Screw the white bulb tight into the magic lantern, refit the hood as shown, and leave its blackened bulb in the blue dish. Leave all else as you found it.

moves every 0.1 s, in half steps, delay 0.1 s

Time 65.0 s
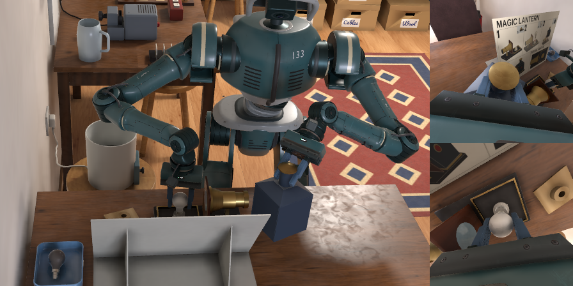C534 R501813623500600500403500524043e445765673 L564770604453556432418500557036e655773660

R501502498498612499500
R501502498498612500500
R501502498500610498500
R501502498500610498500
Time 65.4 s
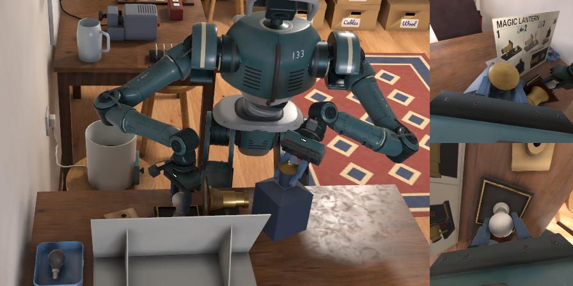C534 R501813623499600500453499588043e446768673 L564770604453556432418500557036e655773660

R500502498498604499500
R500502498498564500500
R500502500500522500500
hold
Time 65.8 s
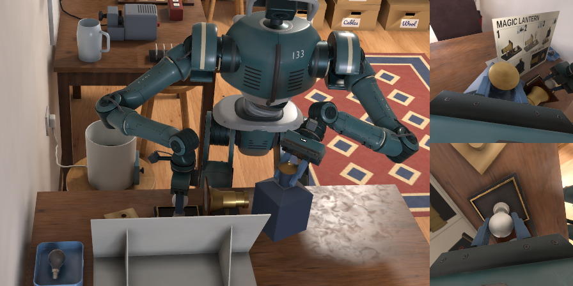C534 R501813623500600500511500599043e447770673 L564770604453556432418500557036e655773660

hold
R500502500500494500510
R500502500500482500500
R500500500500448500500
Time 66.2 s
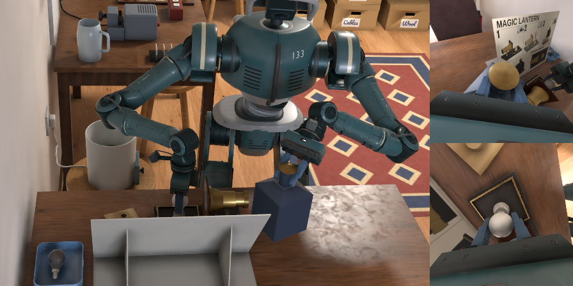C534 R501813623500600500508500600049e447769673 L564770604453556432418500557036e655773660

R500498500500414500500
R500500500500400500500
R500500500498398500500
R500500500500396500500
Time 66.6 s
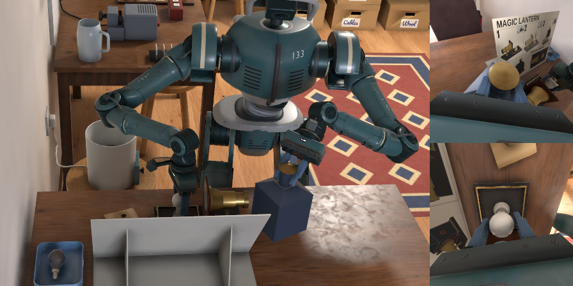C534 R501813623500600500448500585053e446767673 L564770604453556432418500557036e655773660

R500498500500394500500
R500500500500396500500
R500500500500396500500
R500500500500396500500
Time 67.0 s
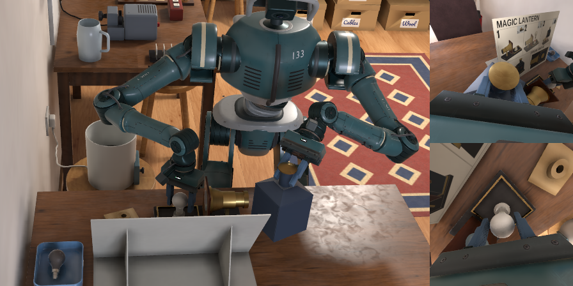C534 R501813623500600500403500522053e445765673 L563770604453556432418500557036e655773660

R500500500500396500500
R500498500500396500500e495482497
R500498500498396500500
R500500500498396500500
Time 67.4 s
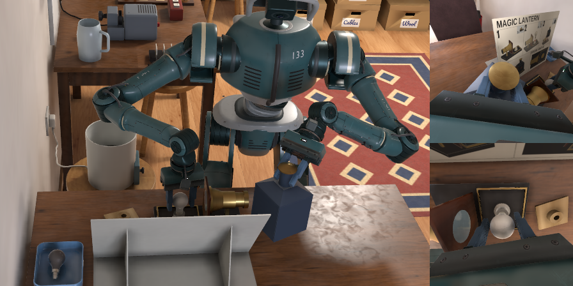C534 R501813623500600500415500447053e445762672 L563770604453556432418500557036e655773660

R500500500500396502500
R500500500500398502500
R500500500500396500500
R498500500500396500500
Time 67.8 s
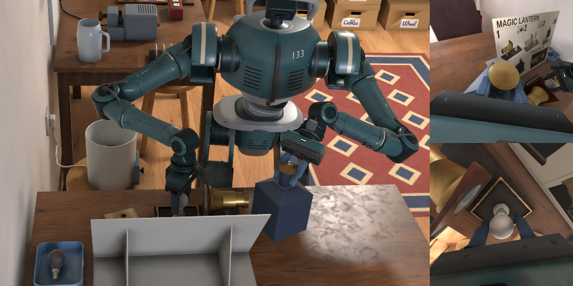C534 R501813623500600500478500402053e444760672 L564770604453556432418500557036e655773660

R498500500500396502500
R500500500500396502500
R502500500502396500500
R500500500502396500500
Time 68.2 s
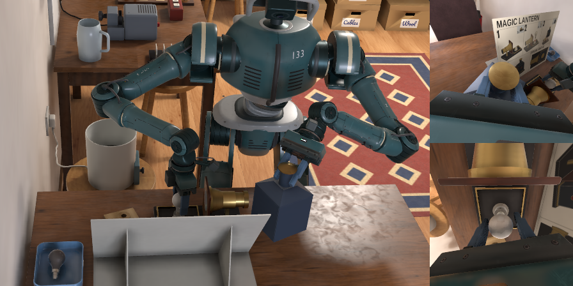C534 R501813623500600500554500416053e444759671 L564770604453556432418500557036e655773660

R500498500500398500500
R500498500500396500500
R500500500500402502500
R500500500500440502500
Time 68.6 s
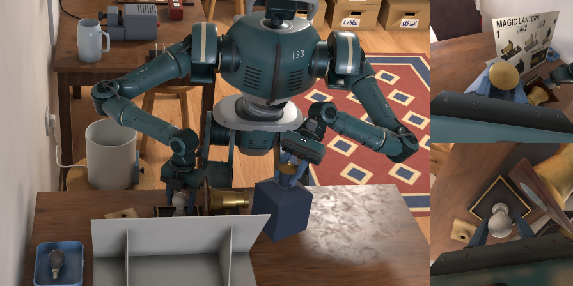C534 R501813623500600500598500478053e444757671 L564770604453556432418500557036e655773660

R500500502500480500500
R500500502
R500500500
R500500500500500500496
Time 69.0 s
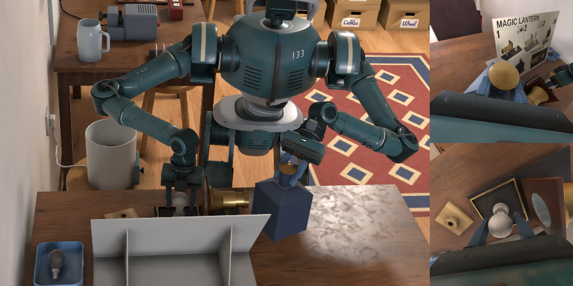C534 R501813623500600500600500496053e444757671 L563770604453556432418500557036e655773660

R500500500500502500500
R500500500500504500496
R500500500500508500496
R500500500500518500496
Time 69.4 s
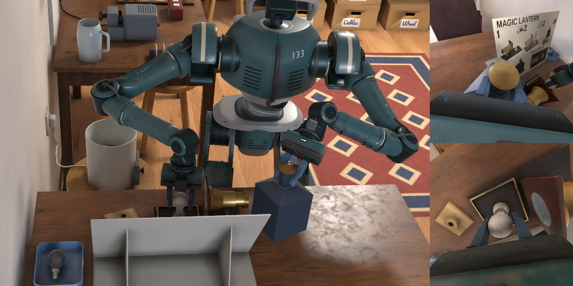C534 R501813623500600500600500494046e444757671 L563770604453556432418500557036e655773660

R502500501500550500500
R502500501500584498496
R504500501500598498500
R504500501500600498500
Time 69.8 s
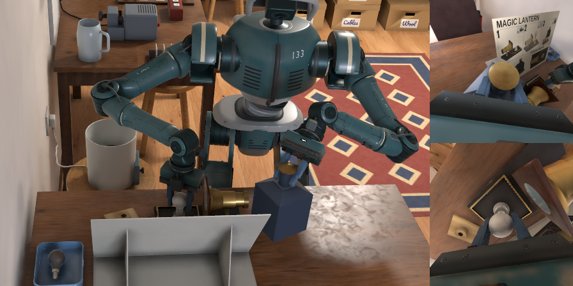C534 R500813623500600500587500451044e444758672 L563770604453556432418500557036e655773660

R504500501498602499500
R504500501498602499500e500502500
R506500500500602498500
R506500499500600498500
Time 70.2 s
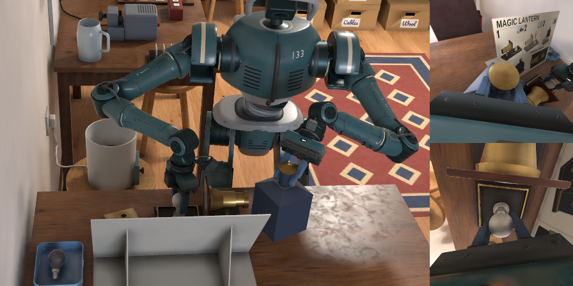C534 R500813623499600501529501404043e444759672 L563770604453556432418500557036e655774660

R506500499498602499500
R506500499498602499500
R506500499498602499500
R505500497498602499500
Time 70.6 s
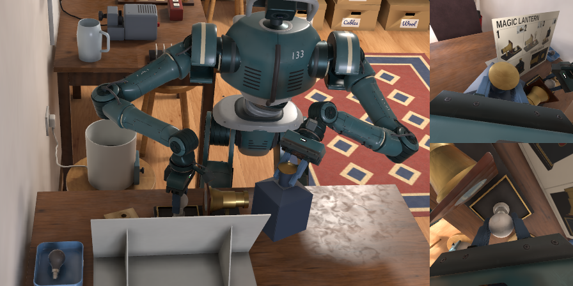C534 R500813623500600501455501411043e444761672 L563770604453556432418500557036e655774660

R505500497498602499500
R505500497498602500500
R505500497498602500500
R503500497498602500500
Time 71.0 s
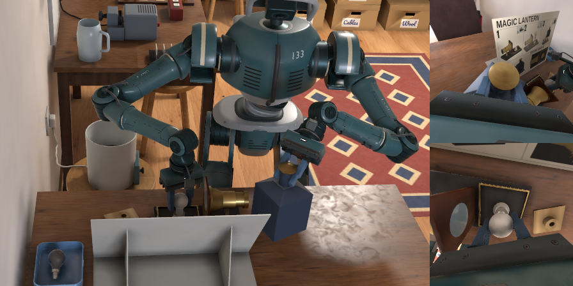C534 R500813623500600501406500467043e445763673 L563770604453556432418500557036e655774660

R503502495498602500500
R503502495498602500500
R503502495498602500500
R501502498498602500500
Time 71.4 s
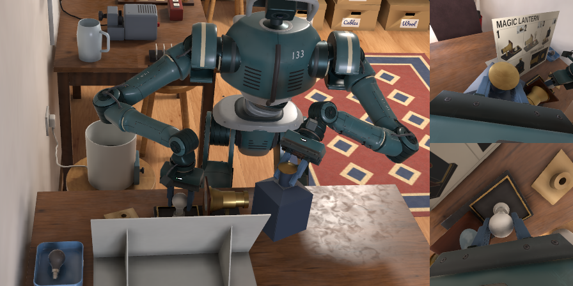C534 R501813623500600500409500541043e446766673 L563770604453556432418500557036e655774660

R501502498498602500500e502506501
R501502498500600498500
R501502498500596498500
R500502498500588500500
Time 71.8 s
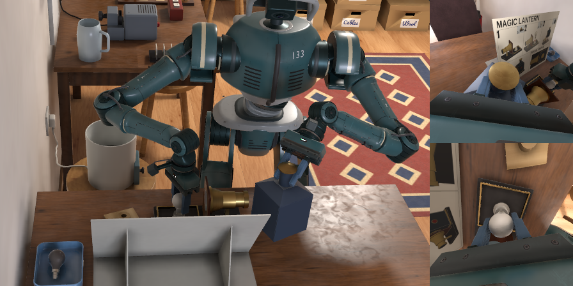C534 R501814623500600500462500592044e446767673 L564770604453556432418500557036e655773660

R500502498500574500500
R500502500500560500500
R502500500498536500500
R500500500500516500500
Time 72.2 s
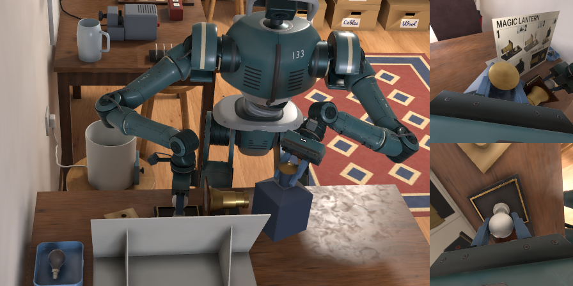C534 R501814623500600500509500600044e447769673 L564770604453556432418500557036e655773660

hold
hold
R500500500500502500520
hold
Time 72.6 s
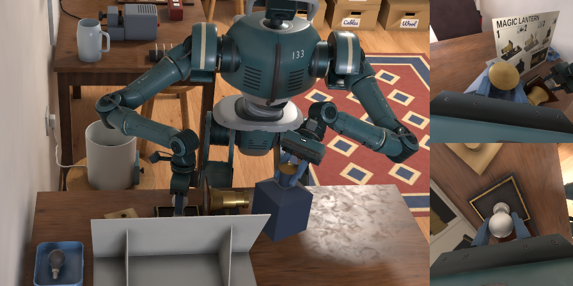C534 R501814623500600500512500599045e447769674 L564770604453556432418500557036e655773660

hold
hold
hold
hold
R500490500 L498490500
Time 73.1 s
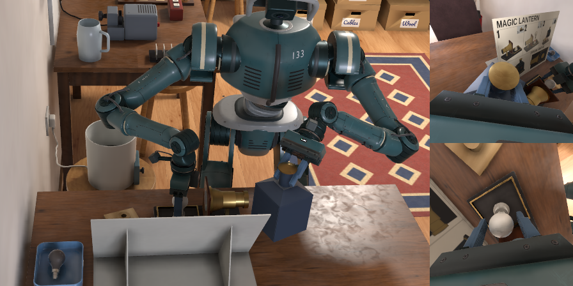C534 R501814623500600500513500599064e447769674 L564770604453556432418500557036e655773660

R500470500 L496472501
R496444501498500500500 L485456506500504500500
R492422500496500501500 L466446511500510502500
R476414496488504503500e476446502 L444442514500514502500
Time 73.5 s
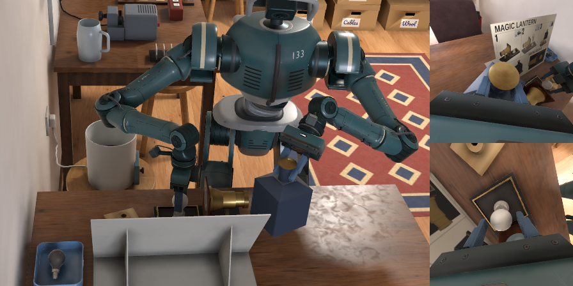C534 R500805623500600499513501599064e446766672 L561764605451556433419500559036e652769656

R452418491474506504500e459438527 L426442519500516500500
R431428486468508506500e456450546 L417450523498518500500
R419432481467510508500 L409458523498518500500
R413438474470510512500 L408470521500514500500
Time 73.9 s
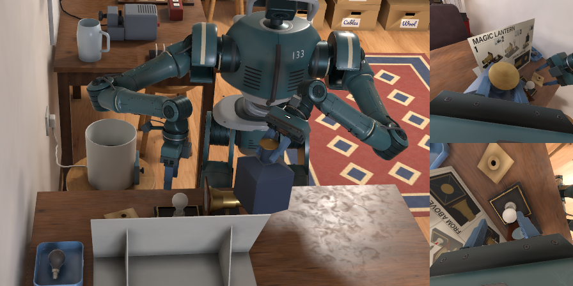C534 R489788620495598480517520596064e437754681 L544752609443556439427500568036e637762647

R405446468476510512500 L406480521500514502500
R402454465480510511500 L406488520500514502500
R399458466479512514500 L402492520500514502500
R396464471475512517500 L403498522498514500500
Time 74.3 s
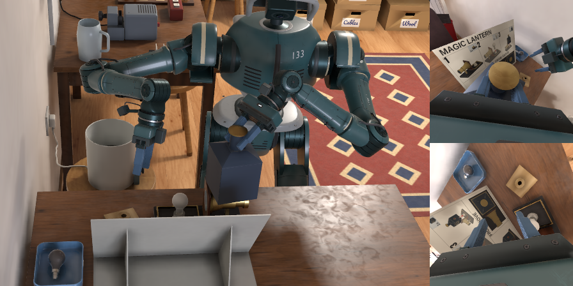C534 R468776613485592464522539589064e432748690 L524749614437556446435500576036e621758644

R399470474473512517500 L405504524498516500500
R406476480471512516500 L411510522500516502500
R418482487471510516500 L422514519500516502500
R438490493476508512500 L438514518500512500500
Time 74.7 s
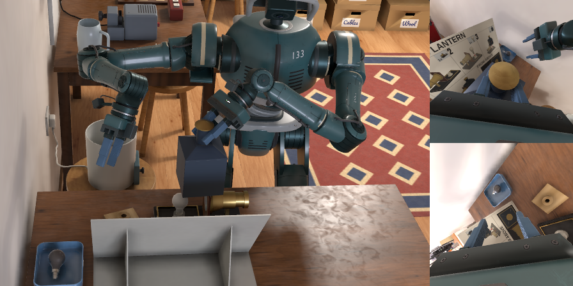C534 R447770607470580448524559577064e428742702 L503750619431556454444500583036e607756645

R458494496484506508500 L458510513500508500500
R474496496489504507500 L475506506500506500500
hold
hold
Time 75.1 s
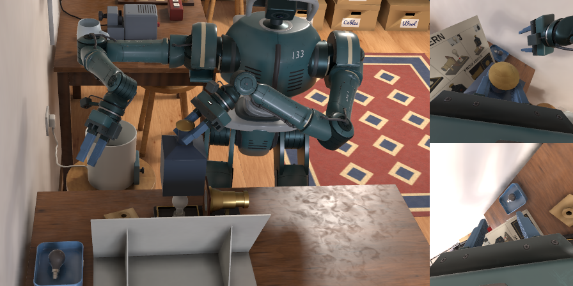C534 R439769606464572440522569569064e428739707 L495753621429556458449500586036e602756646

hold
hold
L500518500500500502504
L500540500
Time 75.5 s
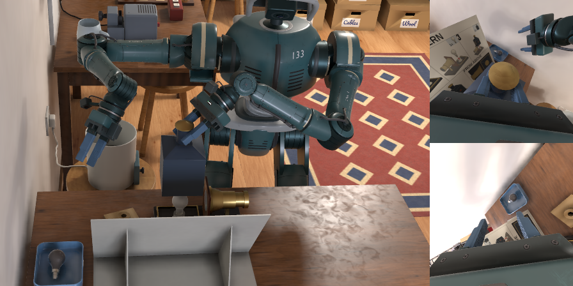C534 R439769606464572441522569569064e428739707 L495754621428556458449500586036e603757646

L500560502500500500500
L499572502497500497500
L495576505494500491500
L492572508490500486500
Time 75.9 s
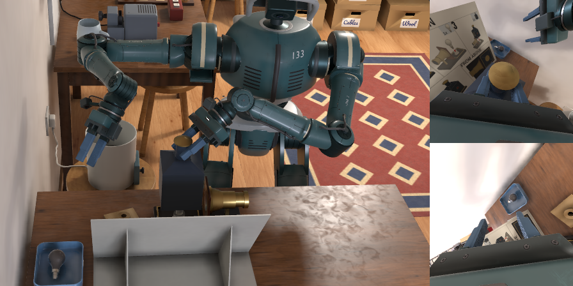C534 R439769606464572441522569569064e428739707 L494769621430557457449503586036e604765648

L492554508491500488500
L493538506493500489500
L497528503
L499522502
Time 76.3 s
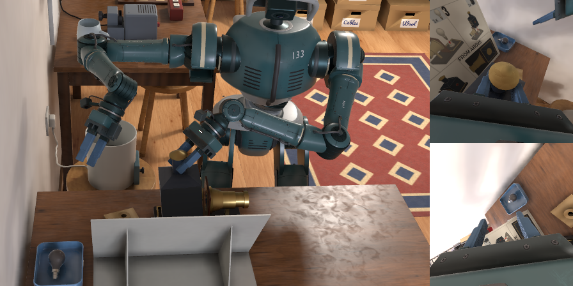C534 R439769606464572441522569569064e428739707 L492779623434559454450512586036e602767649

L502518501
L500514502
L492506508
L483502513
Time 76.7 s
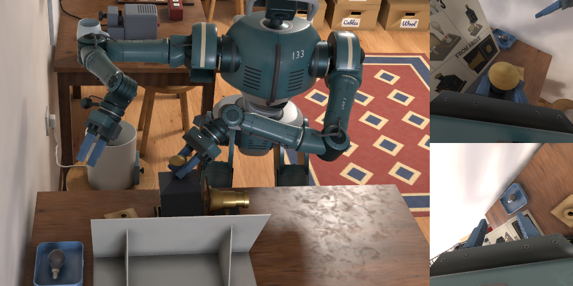C534 R439769606464572441522569569064e428739707 L492782623434559454450512586036e602769650

L483500515
L488500509503500503500
L500504500506500507500
L511504493506500509500
